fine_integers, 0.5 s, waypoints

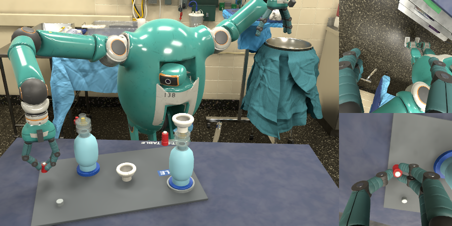R 383 -574 62, 1 -5 -100, -1 100 -5, 6, tips 0 -11 144, 12 14 146, -12 10 145. L 256 357 360, 0 -1 -100, 0 -100 1, 126, tips 0 75 145, 12 -74 147, -12 -74 147. Base. Camera 1297 -594 647, -81 39 -44, 43 91 1
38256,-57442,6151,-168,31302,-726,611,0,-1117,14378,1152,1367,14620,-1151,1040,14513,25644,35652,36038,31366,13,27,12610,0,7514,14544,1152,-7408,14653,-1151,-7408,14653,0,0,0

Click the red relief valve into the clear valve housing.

36126,-53001,16834,-3780,31088,-206,0,0,725,13436,1151,-445,13806,-1152,-276,13901,25649,35649,36028,31412,7,45,12610,0,7514,14545,1151,-7408,14653,-1151,-7408,14653,5,25,5
